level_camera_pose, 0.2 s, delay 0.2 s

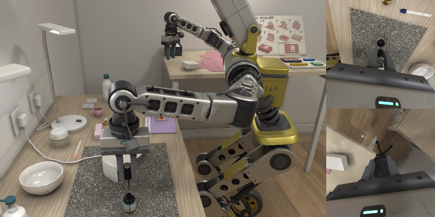R 42 396 1559, 0 100 0, -62 0 -78, 35. L -88 443 574, 1 100 1, -100 1 -8, 18. Base. Camera 1314, 0 42 91, 100 0 0
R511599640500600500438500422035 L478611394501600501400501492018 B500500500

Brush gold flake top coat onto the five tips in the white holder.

L478612393500600500400500492000
